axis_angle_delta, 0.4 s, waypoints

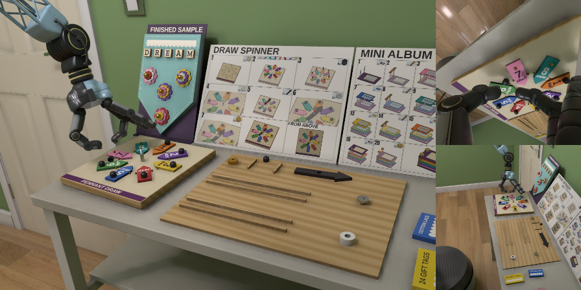R 700 91 69, -10 -30 -95, 75 -65 12, 25, tips 0 -25 158, 30 122 159, 0 23 160, -30 124 157. Camera -135 -589 495, 84 36 -40, 36 -93 -8

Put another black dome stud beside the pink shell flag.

position: -0.2 -0.1 -0.8; rotation: -0.10 0.08 -0.99 18.3; gripper: 2.5; thumb: 0.0 0.1 0.1; index: 0.0 0.3 -0.3; middle: 0.0 0.0 -0.1; ring: 0.0 0.1 0.0
